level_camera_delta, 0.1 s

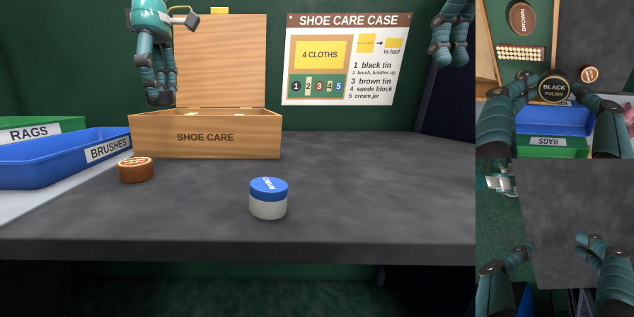R 293 -57 253, 1 100 0, 1 0 100, 63, tips 0 -41 145, 12 40 147, -12 40 147. L -150 -13 393, 0 100 1, 0 1 -100, 45, tips 0 32 145, 12 -30 146, -12 -31 147. Base. Head 0 17. Camera 123, 0 29 96, 100 0 0

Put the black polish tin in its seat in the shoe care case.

R500500500500500500501t500500500i500500500m500500500 L489500529501500500485t500490498i500506499m500507499 B500500500 E501499
